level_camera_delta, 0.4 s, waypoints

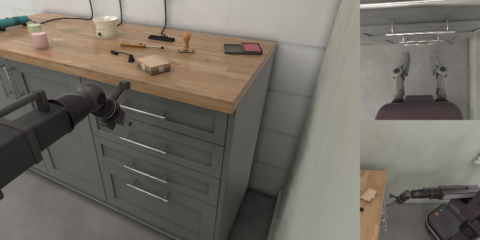R -167 451 683, 28 79 55, 89 0 -46, 30. Camera 1235, 0 54 84, 100 0 0

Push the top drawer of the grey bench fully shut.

R480500462500500500540
